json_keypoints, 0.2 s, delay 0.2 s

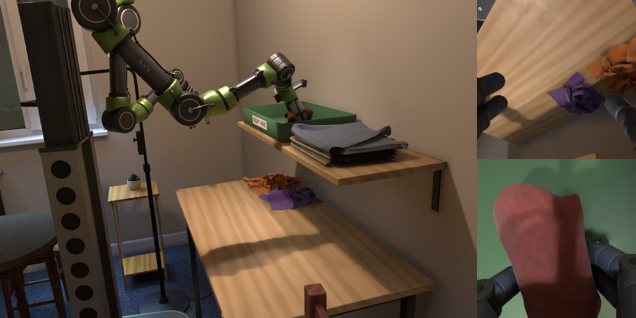R 715 -16 402, 43 9 -90, 14 -99 -3, 15, tips 0 -15 145, 12 16 146, -12 17 146. L 356 396 350, 24 -26 -94, 69 73 -2, 90, tips 0 54 145, 12 -54 146, -12 -53 147. Base. Camera 322 -1433 670, 11 96 -27, 99 -13 -6
{"right": {"points": [663.3, -26.0, 510.5, 712.0, 1.5, 402.9, 717.0, -32.7, 402.0], "thumb": [0.0, -14.8, 144.8], "index": [11.5, 16.4, 146.5], "middle": [-11.5, 17.5, 146.1]}, "left": {"points": [327.6, 426.8, 462.3, 394.1, 436.3, 348.6, 318.4, 356.1, 351.2], "thumb": [0.0, 54.0, 145.1], "index": [11.5, -54.0, 146.0], "middle": [-11.5, -52.9, 146.5]}, "base": [0.0, 0.0, 0.000]}

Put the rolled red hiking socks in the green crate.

{"right": {"points": [666.8, -46.3, 490.3, 716.8, -28.7, 382.1, 719.6, -48.6, 382.1], "thumb": [0.0, -12.0, 143.8], "index": [11.5, 12.5, 145.3], "middle": [-11.5, 15.4, 145.4]}, "left": {"points": [327.4, 427.1, 462.3, 393.8, 436.5, 348.6, 318.3, 356.4, 351.2], "thumb": [0.0, 54.2, 145.1], "index": [11.5, -54.4, 145.9], "middle": [-11.5, -53.6, 145.9]}, "base": [0.0, 0.2, 0.000]}
